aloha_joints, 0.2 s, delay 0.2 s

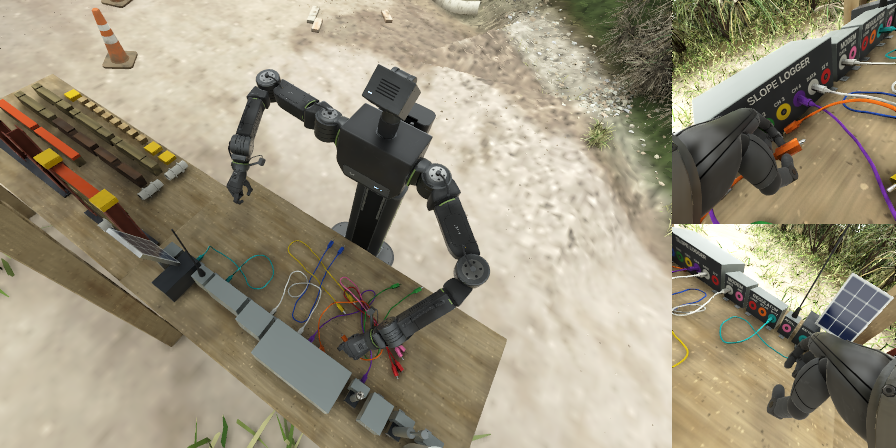R joints 93 104 -103 128 82 -43 26, 392 -353 171, -3 26 -97, 100 8 -1, 15, tips 14 20 91, 14 59 92, 5 36 62, -8 34 55, -18 33 50. L joints 79 54 -106 81 112 -26 -4, 582 240 57, -12 -33 -94, -94 34 0, 3, tips 15 -28 90, 15 -49 91, 5 -38 53, -8 -36 47, -18 -35 43. Torso joints 751. Base. Camera 846 255 1182, -48 -23 -85, -55 83 9
[1.378, 0.941, -1.843, 1.408, 1.956, -0.460, -0.064, 0.04, 0.015, -0.028, 0.090, 0.015, -0.049, 0.091, 0.005, -0.038, 0.053, -0.008, -0.036, 0.047, -0.018, -0.035, 0.043, 1.618, 1.808, -1.799, 2.240, 1.425, -0.749, 0.457, 0.19, 0.014, 0.020, 0.091, 0.014, 0.059, 0.092, 0.005, 0.036, 0.062, -0.008, 0.034, 0.055, -0.018, 0.033, 0.050, 0.751, 0.000, 0.000, 0.000]

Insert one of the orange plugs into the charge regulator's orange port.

[1.399, 1.060, -1.773, 1.530, 2.060, -0.512, -0.006, 0.00, 0.018, -0.048, 0.076, 0.020, -0.029, 0.076, 0.005, -0.038, 0.053, -0.008, -0.036, 0.047, -0.018, -0.035, 0.043, 1.618, 1.809, -1.799, 2.241, 1.424, -0.749, 0.457, 0.19, 0.014, 0.020, 0.091, 0.014, 0.059, 0.092, 0.005, 0.036, 0.062, -0.008, 0.034, 0.055, -0.017, 0.033, 0.049, 0.751, 0.000, 0.000, 0.000]
